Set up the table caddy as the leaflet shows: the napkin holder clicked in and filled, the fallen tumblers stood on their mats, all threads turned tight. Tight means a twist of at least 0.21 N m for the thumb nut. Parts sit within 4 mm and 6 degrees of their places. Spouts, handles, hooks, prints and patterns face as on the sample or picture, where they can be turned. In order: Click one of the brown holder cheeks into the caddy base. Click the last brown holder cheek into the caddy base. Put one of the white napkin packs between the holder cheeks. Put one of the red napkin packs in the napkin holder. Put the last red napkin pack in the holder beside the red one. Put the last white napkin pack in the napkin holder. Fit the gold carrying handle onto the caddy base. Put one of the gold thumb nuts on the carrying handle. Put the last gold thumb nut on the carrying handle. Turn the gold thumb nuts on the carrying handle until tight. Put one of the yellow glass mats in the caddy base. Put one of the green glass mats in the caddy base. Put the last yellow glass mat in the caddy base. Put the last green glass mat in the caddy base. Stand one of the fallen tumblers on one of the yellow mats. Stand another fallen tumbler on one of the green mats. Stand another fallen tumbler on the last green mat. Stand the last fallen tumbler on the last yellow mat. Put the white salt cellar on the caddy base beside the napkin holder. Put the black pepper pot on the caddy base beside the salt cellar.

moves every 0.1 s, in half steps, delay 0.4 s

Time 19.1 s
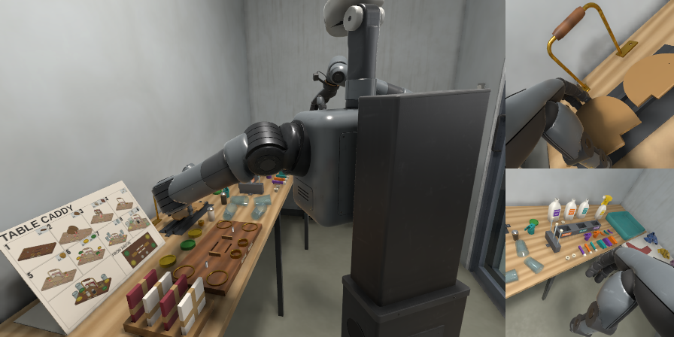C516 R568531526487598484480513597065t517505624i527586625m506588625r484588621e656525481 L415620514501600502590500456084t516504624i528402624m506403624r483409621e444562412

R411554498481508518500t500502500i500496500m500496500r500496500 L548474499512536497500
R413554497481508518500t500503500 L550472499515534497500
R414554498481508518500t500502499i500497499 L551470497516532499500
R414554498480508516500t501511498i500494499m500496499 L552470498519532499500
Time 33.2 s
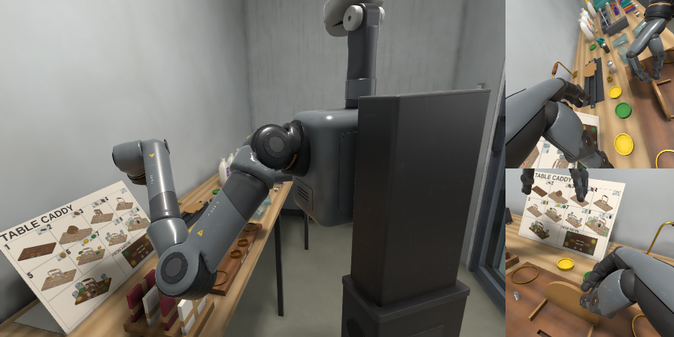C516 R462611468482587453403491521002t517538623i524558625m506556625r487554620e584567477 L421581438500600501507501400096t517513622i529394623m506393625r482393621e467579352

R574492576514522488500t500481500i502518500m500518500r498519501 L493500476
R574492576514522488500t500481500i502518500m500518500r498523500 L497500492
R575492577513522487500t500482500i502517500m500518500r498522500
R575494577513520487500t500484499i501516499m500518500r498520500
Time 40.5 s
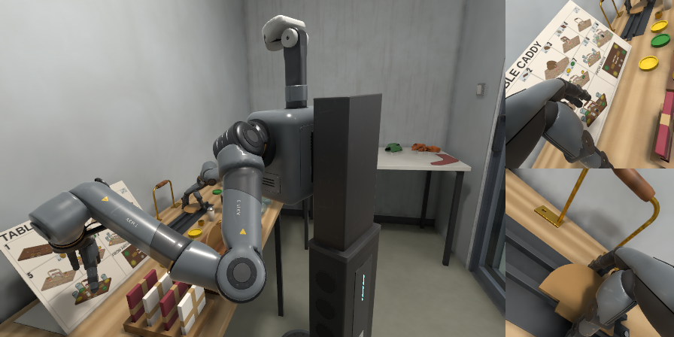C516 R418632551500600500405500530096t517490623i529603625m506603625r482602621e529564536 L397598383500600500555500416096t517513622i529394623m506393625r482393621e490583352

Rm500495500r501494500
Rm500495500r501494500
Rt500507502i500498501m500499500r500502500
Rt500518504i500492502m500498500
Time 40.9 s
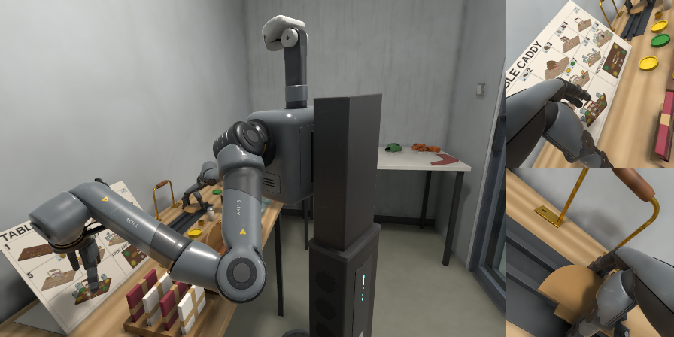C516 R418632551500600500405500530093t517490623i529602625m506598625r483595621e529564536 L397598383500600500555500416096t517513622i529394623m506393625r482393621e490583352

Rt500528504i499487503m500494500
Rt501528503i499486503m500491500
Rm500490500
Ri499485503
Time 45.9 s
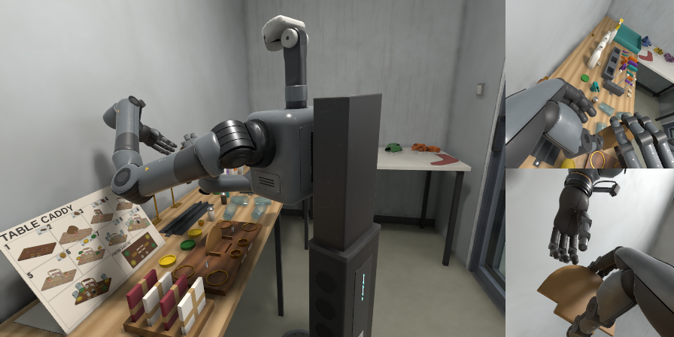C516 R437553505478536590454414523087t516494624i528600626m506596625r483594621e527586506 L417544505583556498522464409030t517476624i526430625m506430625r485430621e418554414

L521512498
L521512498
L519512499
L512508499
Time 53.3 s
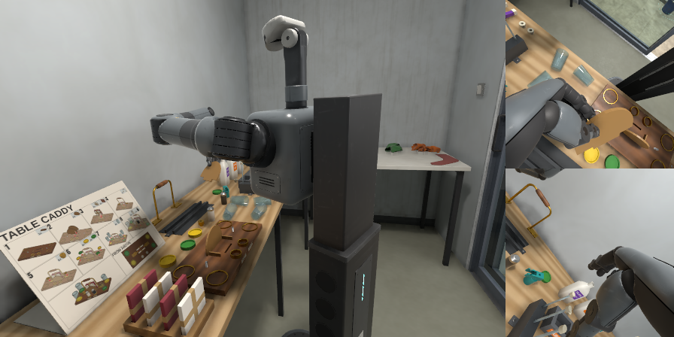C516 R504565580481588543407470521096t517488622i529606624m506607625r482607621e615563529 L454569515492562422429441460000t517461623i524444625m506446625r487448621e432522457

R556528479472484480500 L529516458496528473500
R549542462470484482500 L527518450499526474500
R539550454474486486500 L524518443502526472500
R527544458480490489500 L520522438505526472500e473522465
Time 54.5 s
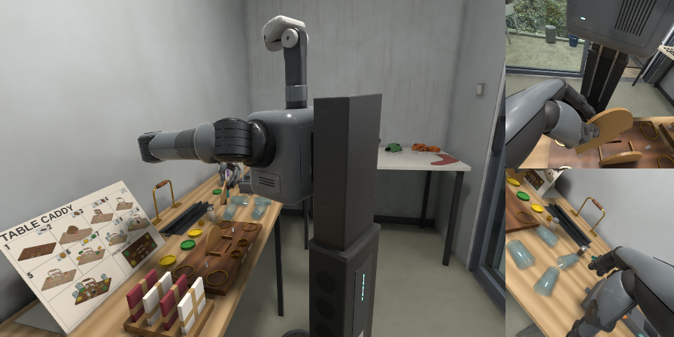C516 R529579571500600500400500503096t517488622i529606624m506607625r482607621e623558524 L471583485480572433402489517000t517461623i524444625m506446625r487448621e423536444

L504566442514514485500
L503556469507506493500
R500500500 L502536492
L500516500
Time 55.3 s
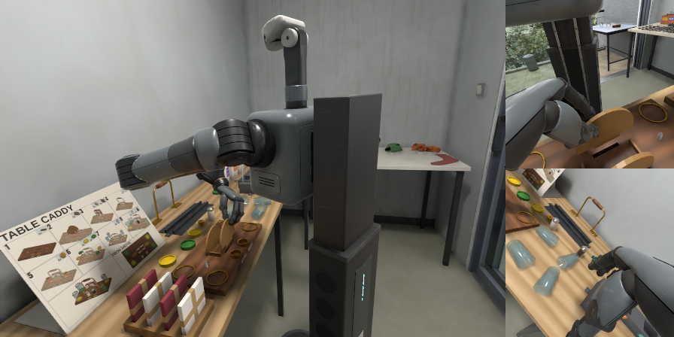C516 R529579570500600500400500503096t517488622i529606624m506607625r482607621e623558524 L473609459487586452408507538000t517461623i524444625m506446625r487448621e417548421

hold
hold
hold
hold
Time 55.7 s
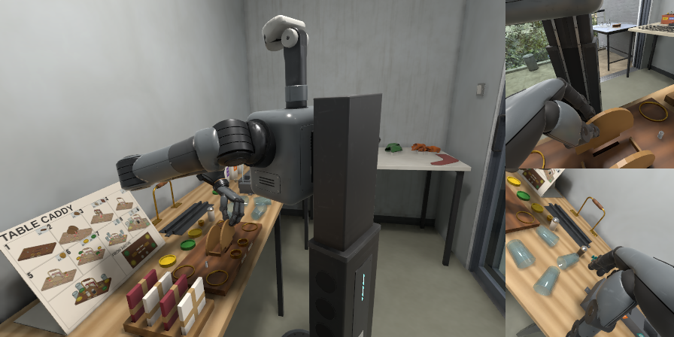C516 R529579570500600500400500503096t517488622i529606624m506607625r482607621e623558524 L473609459487586452408507538000t517461623i524444625m506446625r487448621e417548421

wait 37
Lt507464481i498523488r500505498
hold
hold
hold
hold
hold
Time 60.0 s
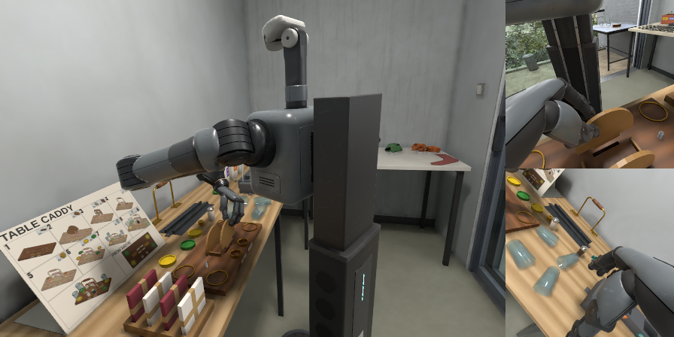C516 R529579571500600500400500503096t517488622i529606624m506607625r482607621e623558524 L473609459486586452408507538000t517461624i524444624m506446625r487448621e417548421

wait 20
Lt505464481m500510495r500503499
hold
hold
hold
Lr500505498
hold
hold
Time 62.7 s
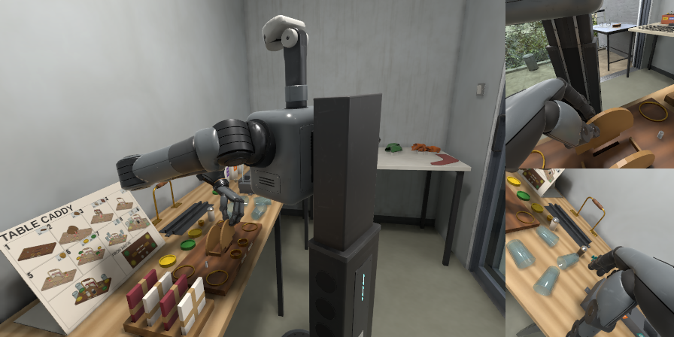C516 R529579571500600500400500503096t517488622i529606624m506607625r482607621e623558524 L473609459486586452408507538000t517461624i524445624m506446625r487448621e417548421

hold
L498510501501502502500
L498522504502504503500
L499524503501504502500
L498520501
L500516500
L500514500
L500514500
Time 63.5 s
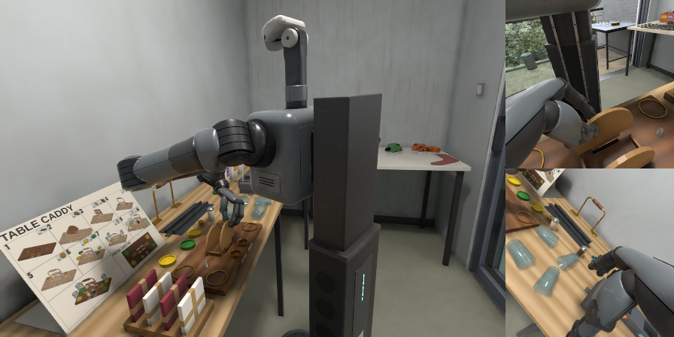C516 R529579570500600500400500503096t517488622i529606624m506607625r482607621e623558524 L473611460485587452408506540000t517461624i524445624m506446625r487448621e418549422

L499518498
L501520497
L499524496t505463480i498520491m500512494r501506497
L497528495
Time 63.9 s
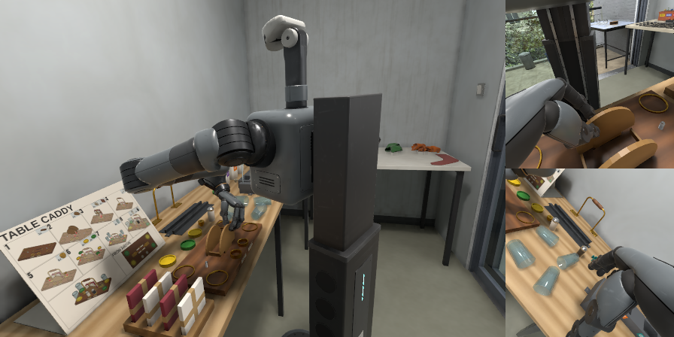C516 R529579571500600500400500503096t517488622i529606624m506607625r482607621e623558524 L473615460484587452409506540000t517461624i524445624m506446625r487448621e419551423

R496500501 L495532496
hold
R494500502
L491524497
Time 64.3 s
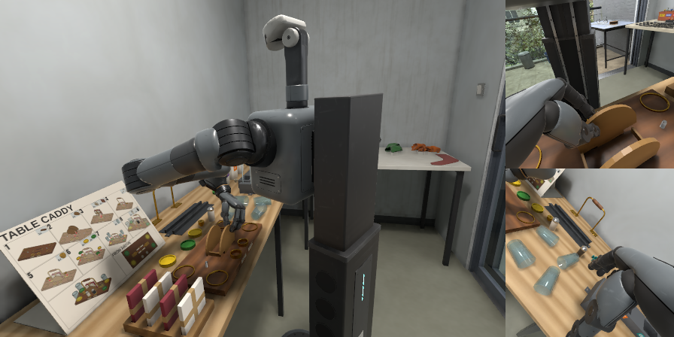C516 R530579570500600500400500503096t517488622i529606624m506607625r482607621e623558524 L473616460484586452409505541000t518461623i524445624m506446625r487448621e419552424

L491514497
L492508496
L492502496
L495502496
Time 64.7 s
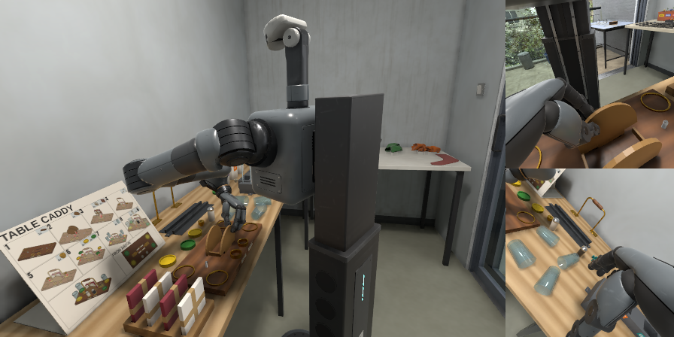C516 R530579570500600500400500503096t517488622i529606624m506607625r482607621e623558524 L474616460484586452409506541000t519459623i524443625m506445625r487448621e419552424

L497502495
hold
hold
R500500500
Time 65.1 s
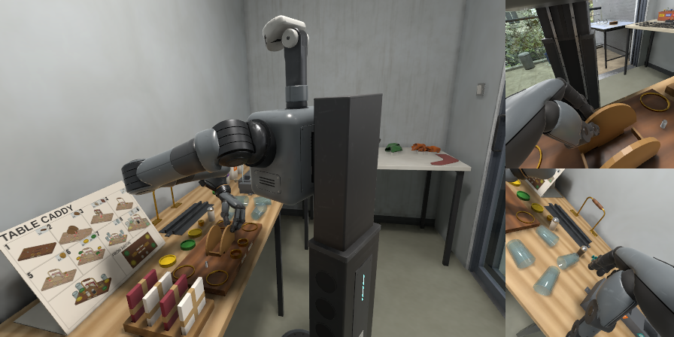C516 R529579571500600500400500503096t517488622i529606624m506607625r482607621e623558524 L473616460484586452409506541000t518460623i524443625m506445625r487448621e419552423

hold
R499500498
hold
hold
hold
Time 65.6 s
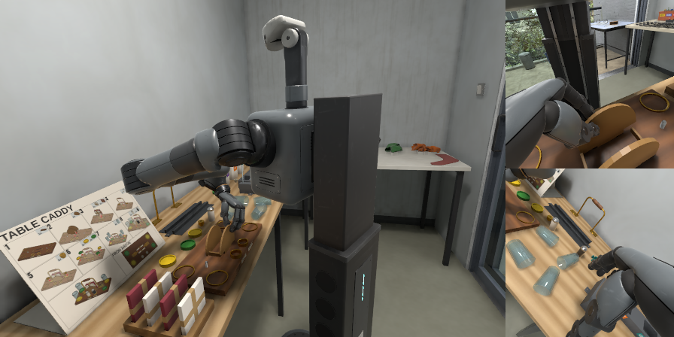C516 R529579571500600500400500503096t517488622i529606624m506607625r482607621e623558524 L473616460484587452409506540000t518460623i524443625m506445625r487448621e419552423

hold
hold
hold
R500500500
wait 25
Lt506465480i498522489
hold
hold
hold
hold
hold
hold
hold
hold
hold
hold
hold
hold
hold
L498494497
L498486497
L497480499
L498478501
hold
hold
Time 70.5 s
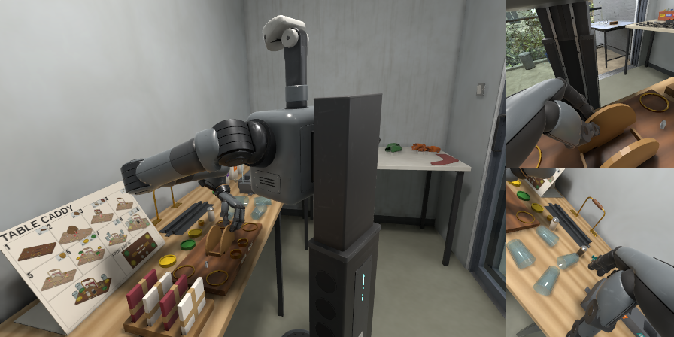C516 R529579571500600500400500503096t517488622i529606624m506607625r482607621e623558524 L473615460484586452409506540000t519460623i524443625m506445625r487448621e419551423

Lt504464480r500504498
hold
hold
hold
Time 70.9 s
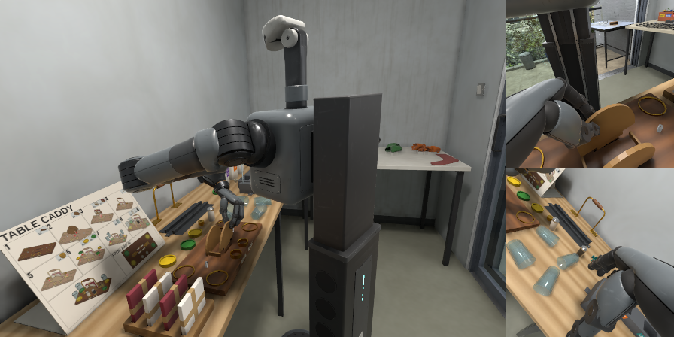C516 R529579571500600500400500503096t517488622i529606624m506607625r482607621e623558524 L472612460484587453409505540000t519460623i524443625m506446625r487449621e418550422

L500498500
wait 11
Lr500503499
hold
hold
hold
hold
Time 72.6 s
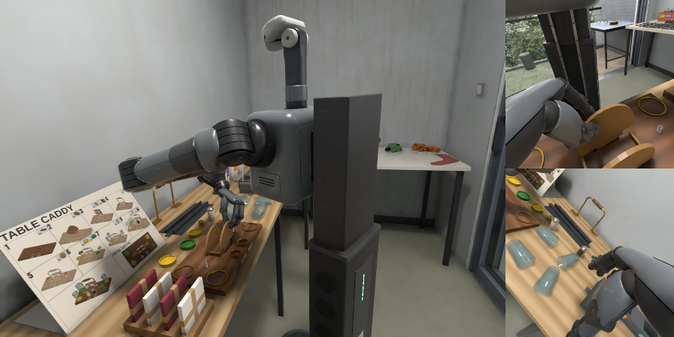C516 R529579571500600500400500503096t517488622i529606624m506607625r482607621e623558524 L472611460484587453409506540000t519460623i524443625m506446625r487449621e418549422

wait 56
L499496498505502494500
L497494499508504487500
L496492498509504484500e494490485
L496492501510504486500
L497494499506502491500
L500498500
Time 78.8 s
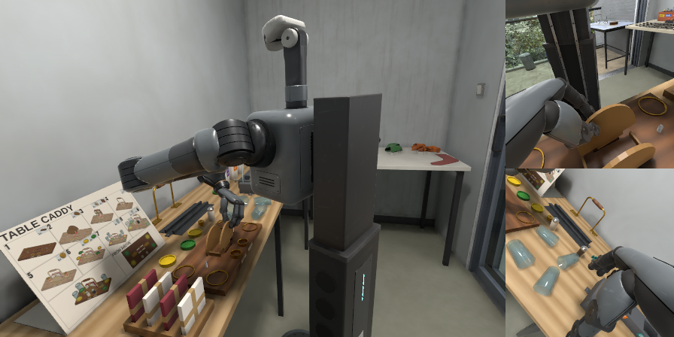C516 R529579571500600500400500503096t517488622i529606624m506607625r482607621e623558524 L472611460486588454409506541000t519460623i524443625m506446625r487449621e418549421

hold
hold
hold
hold
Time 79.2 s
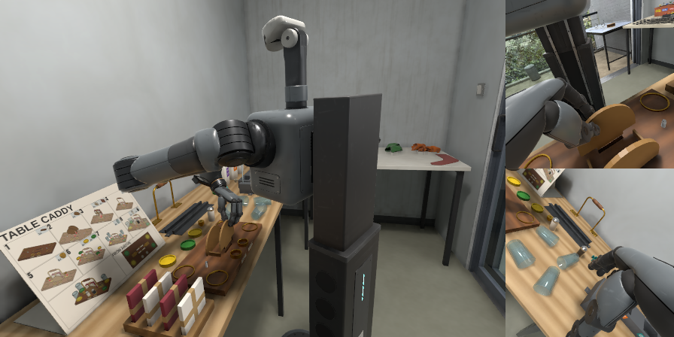C516 R529579571500600500400500503096t517488622i529606624m506607625r482607621e623558524 L472610460493591460411513544000t519460623i524443625m506446625r487449621e417548418

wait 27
Lt504463479i498522490r500503499
hold
hold
hold
hold
hold
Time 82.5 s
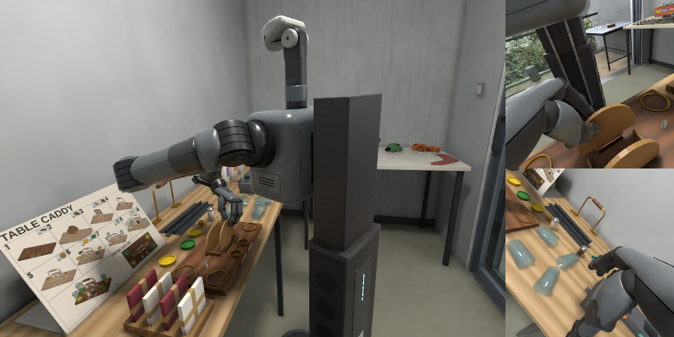C516 R529579571500600500400500503096t517488622i529606624m506607625r482607621e623558524 L472610460493591460411513544000t518460623i524443625m506446625r487448621e417548418

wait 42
L500510500499500498500
L500520500
L500522500499502498500
L500518500
L500516500
L500516500
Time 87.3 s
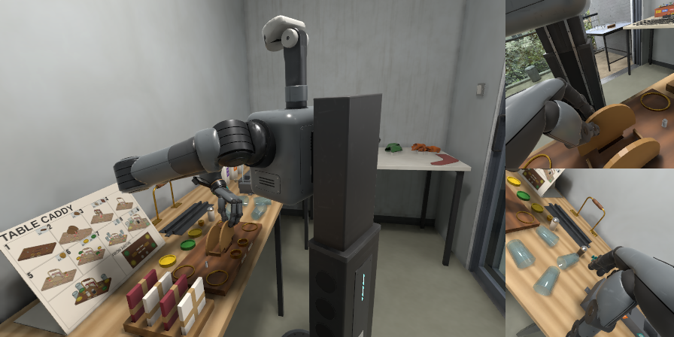C516 R529579571500600500400500503096t517488622i529606624m506607625r482607621e623558524 L472611460494591459411514544000t518460623i524442625m506446625r487448621e417548418

L500516500
L500514500
L500514500
L501520497
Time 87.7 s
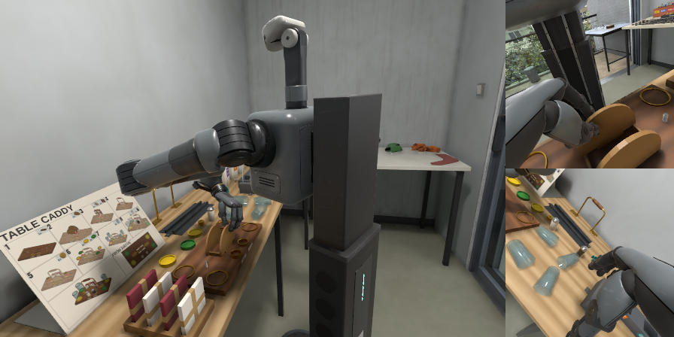C516 R529579571500600500400500503096t517488622i529606624m506607625r482607621e623558524 L472615460494591459412514544000t518460623i524442625m506446625r487448621e418551419

L501524497t504465481i498523489r501506497
L499528498
L499530498500498500500
L499528498
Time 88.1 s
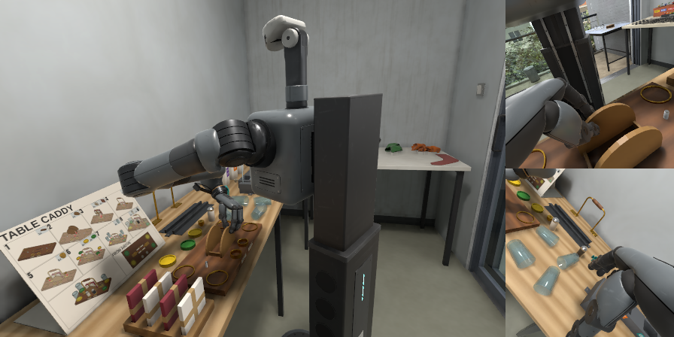C516 R529579570500600500400500503096t517488622i529606624m506607625r482607621e623558524 L472617460494591459412514545000t519459623i524442625m506446625r487448621e418552420

L499522498
L499516498
L499510498
L499504498
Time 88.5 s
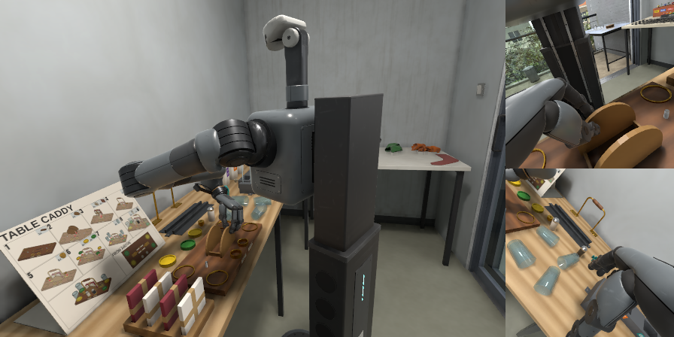C516 R530579570500600500400500503096t517488622i529606624m506607625r482607621e623558524 L472617460494591459412514545000t520459623i524443625m506446625r487449621e419552420

L499498498
L499494498
hold
hold
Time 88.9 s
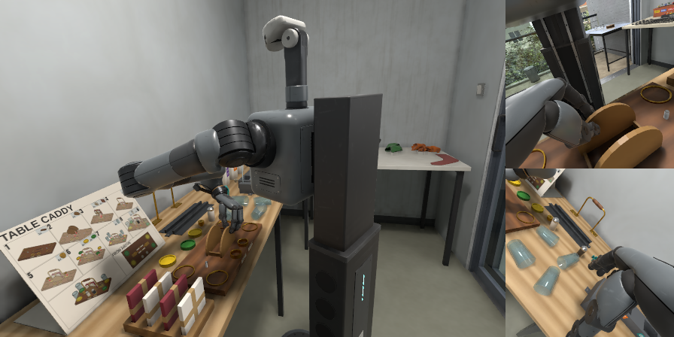C516 R529579570500600500400500503096t517488622i529606624m506607625r482607621e623558524 L472617460494591458412514544000t519459623i524442625m506446625r487449621e418552420

R499500498
hold
hold
hold
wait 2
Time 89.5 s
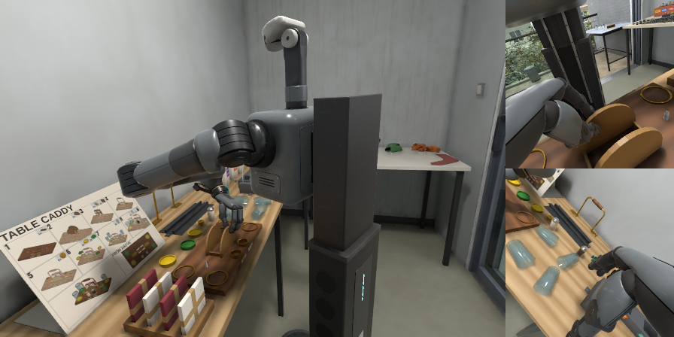C516 R529579571500600500400500503096t517488622i529606624m506607625r482607621e623558524 L472617460494591459411514544000t518460623i524443625m506446625r487449621e418552419

hold
hold
hold
hold
hold
R502500499
hold
hold
Lt505465480
hold
hold
hold
hold
hold
hold
hold
hold
hold
hold
hold
hold
hold
Lt506465481
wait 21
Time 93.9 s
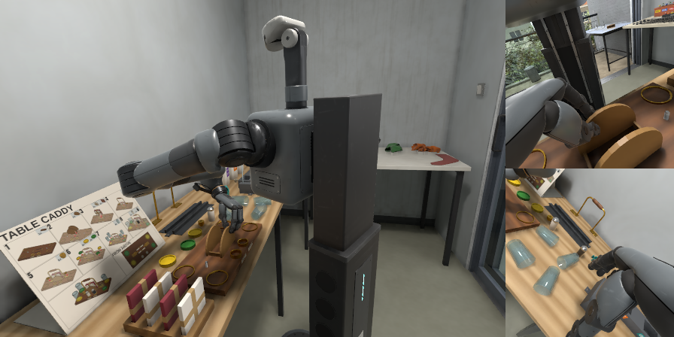C516 R529579571500600500400500503096t517488622i529606624m506607625r482607621e623558524 L472617460494591459411514544000t519460623i524442625m506446625r487449621e418552419

hold
hold
hold
hold
hold
hold
hold
hold
Lt506464480i498522490m500513493
hold
hold
hold
hold
hold
hold
hold
hold
hold
hold
hold
hold
hold
hold
hold
hold
hold
hold
hold
hold
hold
hold
hold
hold
hold
hold
hold
hold
hold
hold
hold
hold
hold
hold
hold
hold
hold
hold
hold
hold
hold
hold
hold
hold
hold
hold
Lt507465480
hold
hold
hold
hold
hold
hold
hold
hold
hold
hold
hold
hold
hold
hold
hold
hold
hold
hold
hold
hold
hold
hold
hold
hold
hold
hold
hold
hold
hold
hold
hold
hold
hold
hold
hold
hold
hold
hold
hold
hold
hold
hold
hold
hold
hold
hold
hold
hold
hold
hold
hold
hold
hold
hold
Lt505465481
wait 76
L499498498
L499500498t505473487i499517493m500510494r500505498
Lt501490497i499506498m500504498r500502499
Lt500501500i500499500m500499500r500499500
L499500498t500501500i500499500m500499500
Lt500501500i500498500m500498500r500498500
Lt500502500i500498500m500498500r500498500
Lt500506499i500495499m500493499r499493500
Lt499510500i501492499m500491499r499492499
Lt498508500i500495499m500493499r499492499
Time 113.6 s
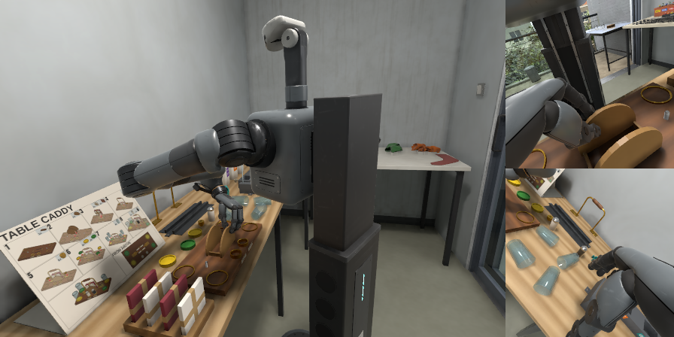C516 R529579571500600500400500503096t517488622i529606624m506607625r482607621e623558524 L472617460494591459411514544003t519462623i525440625m506443626r487447622e418552419

Li500499500m500497500r499493500
L501498502
L502486506r500498500
L501472512i500501500
L501460516
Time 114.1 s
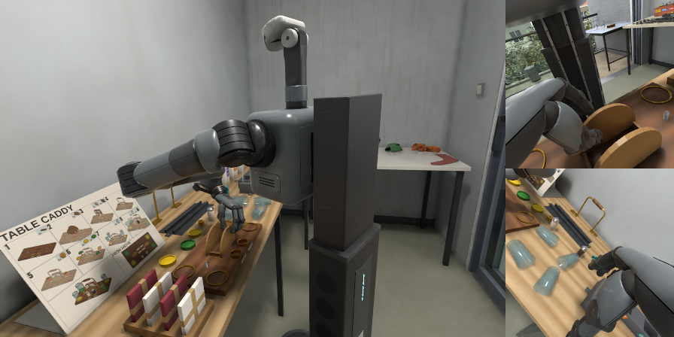C516 R529579570500600500400500503096t517488622i529606624m506607625r482607621e623558524 L472617460494591459411514544019t518470623i525433624m506435624r486439621e418552419

L502454518
L502456511
L501462504e496480505
L500478500e497484502
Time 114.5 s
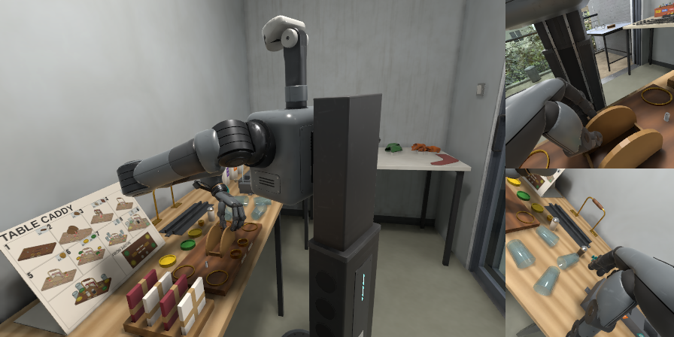C516 R529579570500600500400500503096t517488622i529606624m506607625r482607621e623558524 L472614461494591459411514544020t517472623i525435625m506434625r486435621e418551420

L499492498
hold
hold
hold
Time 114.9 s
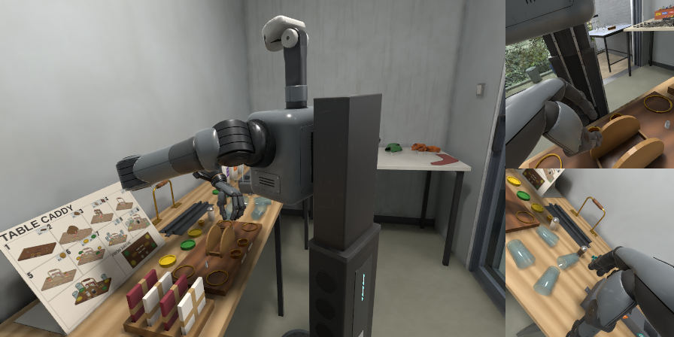C516 R529579571500600500400500503096t517488622i529606624m506607625r482607621e623558524 L473605464494591459411514544020t517472623i525435624m506434625r486435621e417547421

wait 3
Li500499501
Lt499507502i501491502m500496501r500503499
Lt499521502i502479502m500483502r501516488
Lt500532500i503467500m500471502r502524470
Lt500533497i503469497m500467500r501519458
Lm500475497r500509464
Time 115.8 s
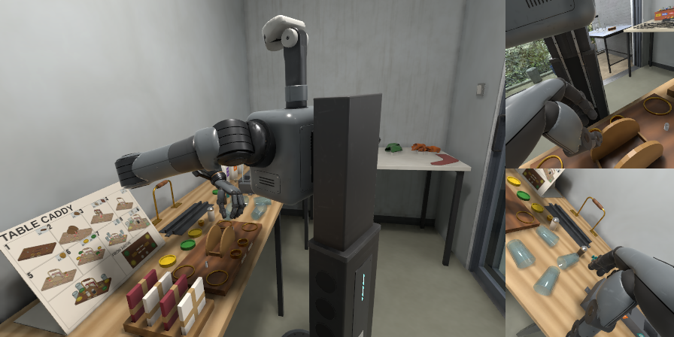C516 R529579570500600500400500503096t517488622i529606624m506607625r482607621e623558524 L473604464494591459411514544020t517472623i525435625m506434625r486435621e417546421

Lr500502480
hold
Lm500498500r500500495
Lr500499496
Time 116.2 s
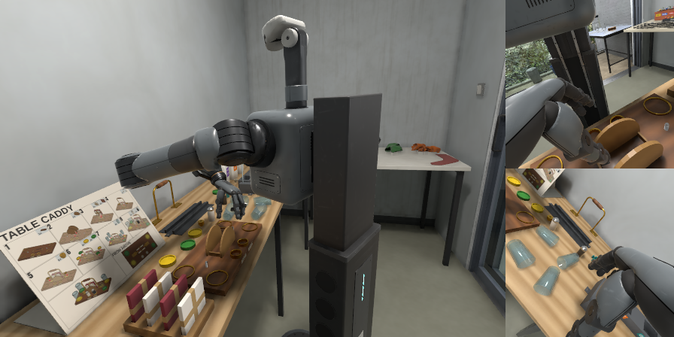C516 R529579570500600500400500503096t517488622i529606624m506607625r482607621e623558524 L473604464494591459411514544081t517502625i528401626m506406627r487459590e417546421

hold
hold
hold
hold
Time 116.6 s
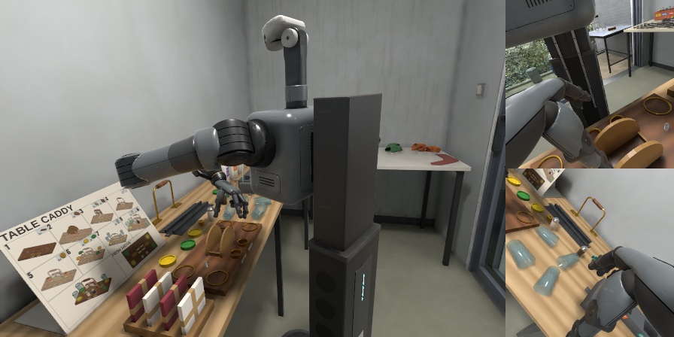C516 R529579570500600500400500503096t517488622i529606624m506607625r482607621e623558524 L473604464494591459411514544096t516512622i529394624m506393624r487461570e417546421

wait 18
L499506513503492508500t501498501i500502501m500503500
L497512524506484515500t500493502i499507501m500508500
L497514531509478520500t500489502i499511501m500512500
L496516537510474522500t500490501i499512500m500512500
L495516539510472522500t500488500i499511500m500512500
L495514539512472521500t500491500i499511500m500512500
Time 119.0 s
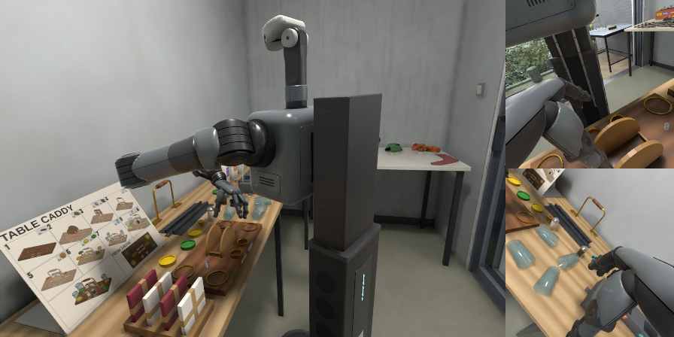C516 R529579570500600500400500503096t517488622i529606624m506607625r482607621e623558524 L472604465493591459410512542096t517512622i529395624m506393625r487460567e417546422

L495510539512470518500t500490500i499512500m500512500
L494508541512470518500t500489500i499511500m500512500
L492508542514468517500t500490500i499512500m500512500
L494506541513468515500t500491500i499512500m500512500
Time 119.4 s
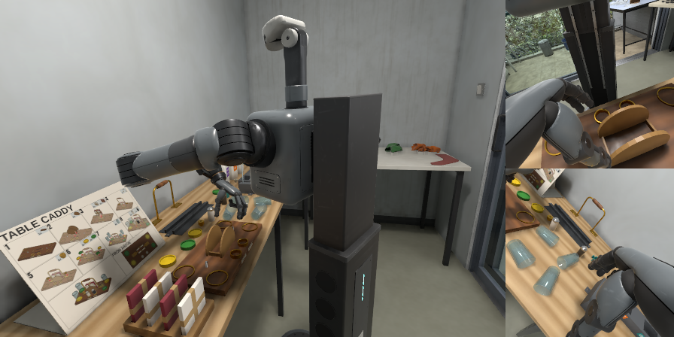C516 R529579570500600500400500503096t517488622i529606624m506607625r482607621e623558524 L471608472486592463403495525074t517499624i528409625m506408625r487460567e417546423

L493504539513468513500t500491500i499506500m500505500
L491502540513468513500t500490500i500505500m500505500
L490500538514466510500t500497499i500504499m500503499e498490497
L488498540514466510500t501486496i499510497m500511497r500500498
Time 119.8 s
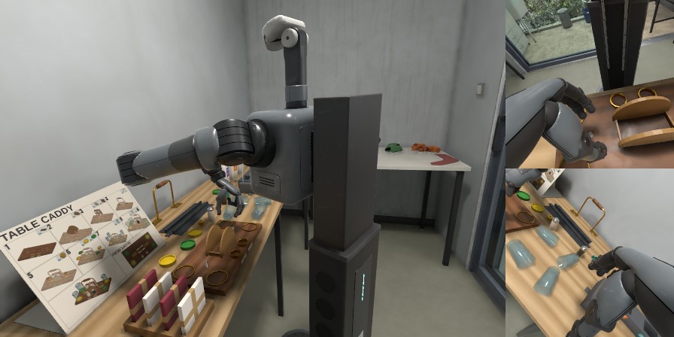C516 R529579570500600500400500503096t517488622i529606624m506607625r482607621e623558524 L470610481481593468402480502046t517486624i526424625m506423625r487460567e417545423

L488498540513466508500t500497500i500501500m500502500r500499500
L487496538515466507500t501489498i500503499m500503499r500500499
L484494537515466507500t499504501i500495501m500496501r500500501
L484492537515466504500m500497501
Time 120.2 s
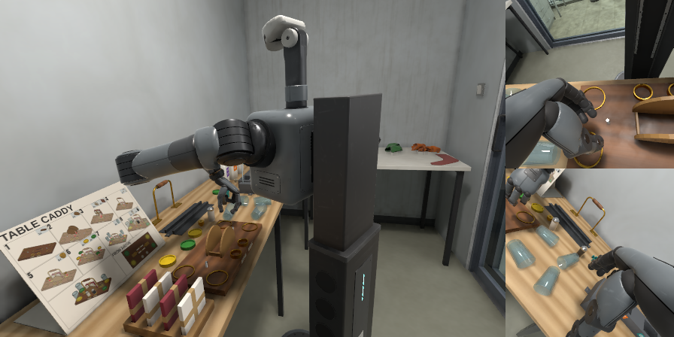C516 R529579570500600500400500503096t517488622i529606624m506607625r482607621e623558524 L468611490480594472407473476028t517477624i525433625m506431625r487460567e417544423

L484490537515464504500t499505501
L483488536514464503500t500502501
L480488535516466501500
L480486535517466500500
